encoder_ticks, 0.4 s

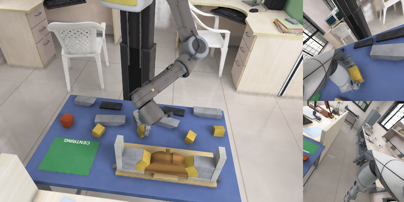R joints 44 106 -33 122 -93 60 -140, 489 -376 495, 0 0 -100, 100 0 0, 104, tips 9 -10 133, 25 112 135, 7 113 135, -11 113 131. L joints 31 41 -39 73 87 -92 -111, 522 334 34, 0 0 -100, 67 74 0, 42, tips 14 -20 134, 26 -79 135, 7 -79 135, -11 -46 60. Torso joints 906. Base. Camera 1141 606 799, -70 -27 -66, -39 92 4
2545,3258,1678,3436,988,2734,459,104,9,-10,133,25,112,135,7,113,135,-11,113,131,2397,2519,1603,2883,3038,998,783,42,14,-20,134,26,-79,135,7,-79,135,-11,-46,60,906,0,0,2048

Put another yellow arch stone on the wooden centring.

2545,3259,1678,3437,988,2734,459,104,9,-10,133,25,112,135,7,113,135,-11,113,131,2353,2588,1685,3012,3086,1022,916,28,15,-43,129,24,-67,133,6,-67,132,-11,-46,60,906,0,0,2048
